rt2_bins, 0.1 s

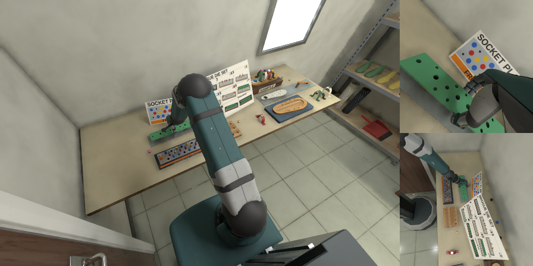R 669 49 839, 0 -2 -100, 100 8 0, 53, tips 15 12 124, 21 80 126, 4 80 125. Base. Head -23 52. Camera 10 144 1621, 57 -24 -79, -38 -92 0

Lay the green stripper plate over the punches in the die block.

0 126 128 139 128 128 128 153 128 128 128 128 128 128 128 128 128 128 128 128 128 128
